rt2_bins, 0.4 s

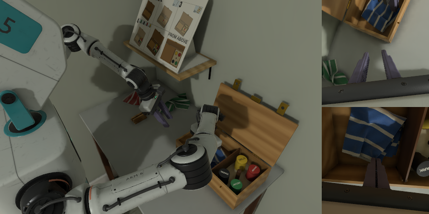R 570 -161 52, -4 1 -100, -6 -100 -1, 2. L 535 27 161, 37 -21 -91, -82 -53 -21, 35. Base. Camera 143 -538 818, 41 65 -64, 82 -58 -5

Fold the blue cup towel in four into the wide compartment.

0 131 128 137 126 126 133 254 128 128 128 128 128 128 185 128 128 128
